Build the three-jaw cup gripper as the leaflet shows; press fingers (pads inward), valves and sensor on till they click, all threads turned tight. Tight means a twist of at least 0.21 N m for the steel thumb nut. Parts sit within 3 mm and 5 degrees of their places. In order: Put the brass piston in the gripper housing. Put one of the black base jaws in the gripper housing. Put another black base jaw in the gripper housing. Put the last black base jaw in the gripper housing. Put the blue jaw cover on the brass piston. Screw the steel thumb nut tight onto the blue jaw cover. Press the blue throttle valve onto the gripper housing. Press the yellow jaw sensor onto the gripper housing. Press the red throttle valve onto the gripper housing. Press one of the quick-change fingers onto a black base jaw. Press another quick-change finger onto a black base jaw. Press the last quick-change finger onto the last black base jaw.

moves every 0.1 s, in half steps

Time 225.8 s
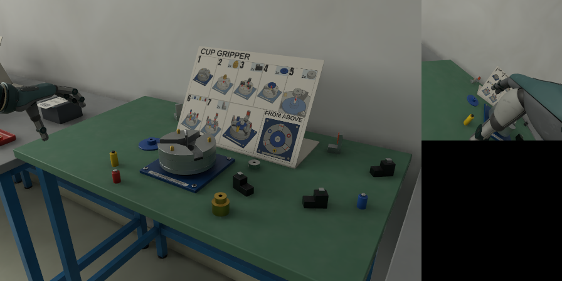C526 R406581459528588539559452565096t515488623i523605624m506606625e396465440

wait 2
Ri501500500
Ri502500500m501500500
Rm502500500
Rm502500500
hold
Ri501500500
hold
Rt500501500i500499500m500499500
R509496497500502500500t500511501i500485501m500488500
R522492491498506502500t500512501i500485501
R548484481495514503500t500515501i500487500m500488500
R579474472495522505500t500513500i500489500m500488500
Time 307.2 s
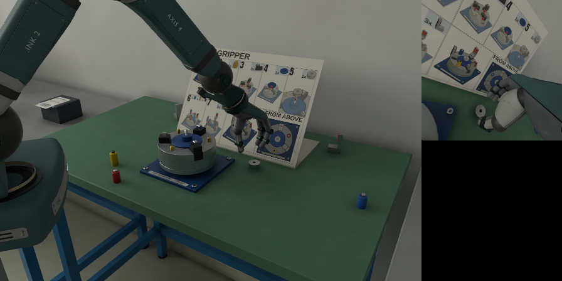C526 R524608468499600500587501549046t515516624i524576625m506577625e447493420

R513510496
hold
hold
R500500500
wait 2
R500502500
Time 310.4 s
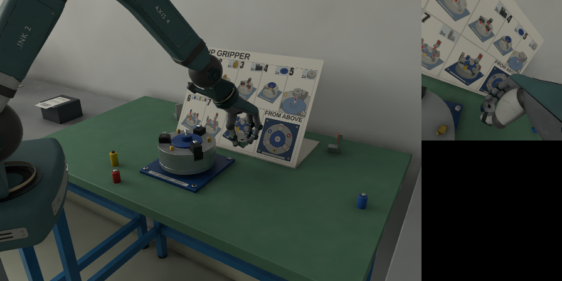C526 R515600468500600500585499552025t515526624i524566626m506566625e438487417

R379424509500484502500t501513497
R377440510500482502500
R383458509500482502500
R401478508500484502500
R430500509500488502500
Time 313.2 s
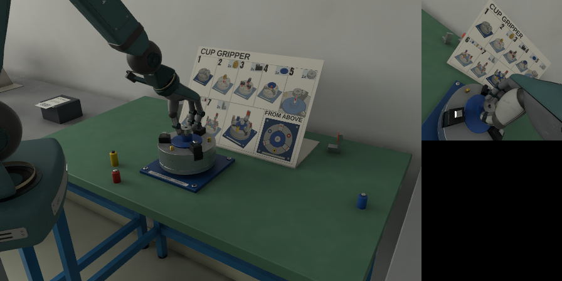C526 R481594471499600501576500566025t515526624i524566626m507566625e417477408

R498502500500500500500t501506499i499496499m500498500
R498500498t501500500i500500501m500500501
Rt500498500i500502500m500502500
Rt500496500i500504500m500504500
R500500500t500496500m500504499
hold
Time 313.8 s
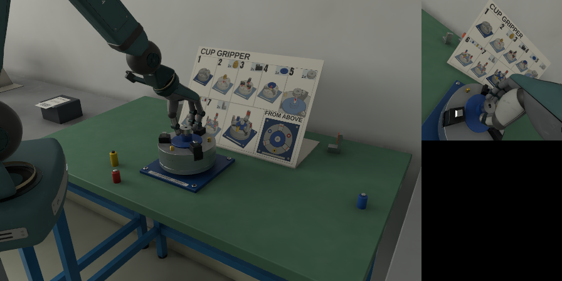C526 R481594470499600501576500566032t515523624i524570626m507570625e417477408

R496500501t500499500i500503500
R474500510500492498500m500501500
R455500513498486498500
R477500494498494500500m500499500
R513500470500508500500
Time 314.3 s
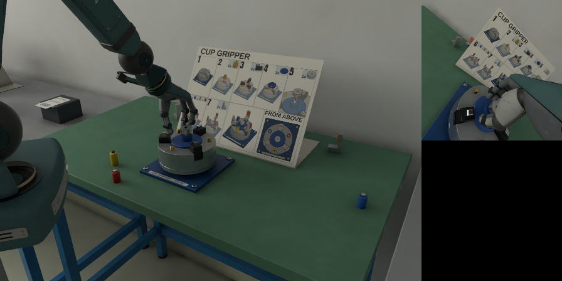C526 R476594472500600500572500570038t515522624i524572626m507577626e415477407

R536500455500516500500m499493499
R540502454500516500500m498490498
R543502483i498494499m499491498
R544500517i498492498m500499500
R518500537498494500500i499496499m500502501
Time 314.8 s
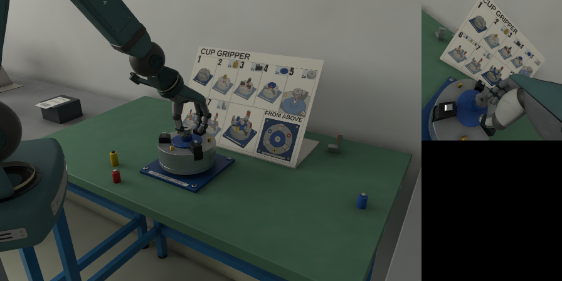C526 R485594467500600500578500563034t515522624i524572625m506569624e418478408

R483500542500488500500i500499500
R463498543500486500500i500501500
R459498542502486500500t507503500i500501500
R457500513t508507500
R457502477t504506500
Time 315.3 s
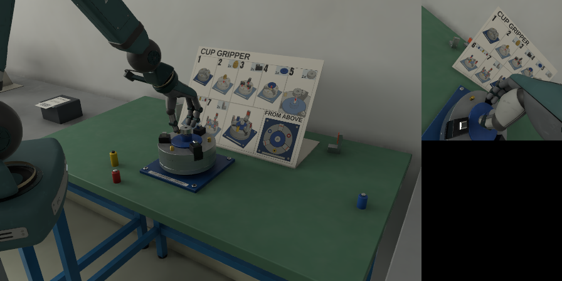C526 R478594476500600500571500571036t515520624i523572625m506572625e417478410

R485500457500506500500t500502500
R517500456500512500500t499500500
R538502455500516502500
R542502454500516502500t499499500m499491498
R546502481m500492498
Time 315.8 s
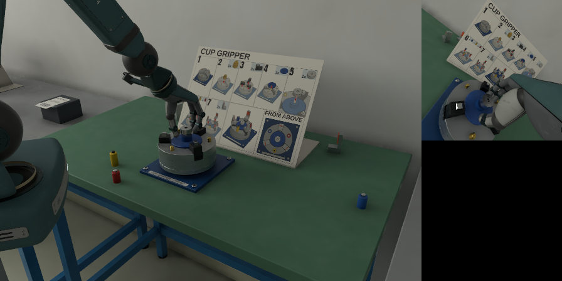C526 R481594466500600501577500564039t516522624i525578626m506573626e415477406

R544502515498502500500i499492499m500498499
R518500537498494500500i500497500m500501500
R483500542500488500500
R463498543502486498500i500501500
R457498542502486500500t506504500i500501500
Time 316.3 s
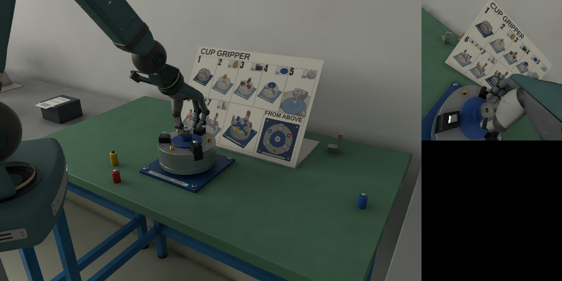C526 R482594473500600500573500568041t510515624i524571625m506572625e419478410

R457500515t507508500
R459500477
R485500457500504500500t501501500
R517500456500512500500t499499500
R538504455500516502500m499494499
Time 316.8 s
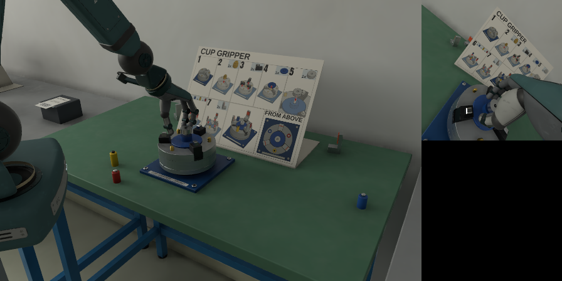C526 R477594470500600500573499568039t516522625i524572625m507580626e415477407

R542502452500516502500m499491498
R544502481i499495500m499492499
R544502517i498492500m500498500
R518500539500494500500m500501501
R483500542500488498500i500499500m500502500
